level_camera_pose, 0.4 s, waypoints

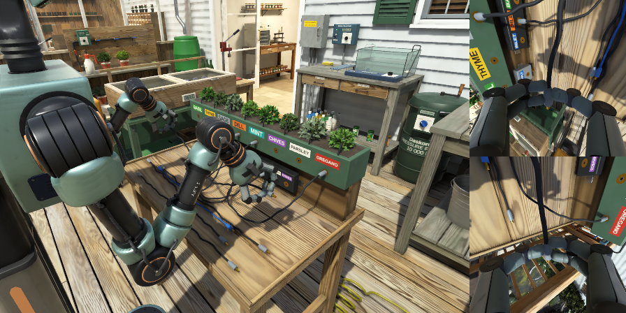R 75 427 602, 54 82 20, 62 -54 57, 5, tips 0 -12 130, 12 8 131, -12 11 132. L -285 425 1083, 30 82 50, -68 55 -50, 5, tips 0 12 130, 12 -8 131, -12 -10 131. Base. Camera 629, -1 47 89, 100 3 0
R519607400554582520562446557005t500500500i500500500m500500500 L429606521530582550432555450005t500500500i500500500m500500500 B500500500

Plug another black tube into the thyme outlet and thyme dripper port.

R519607400554582520562446557000t500525480i500480486m500477484 L429606521530582549432555450000t500482487i500515490m500517490 B495566509
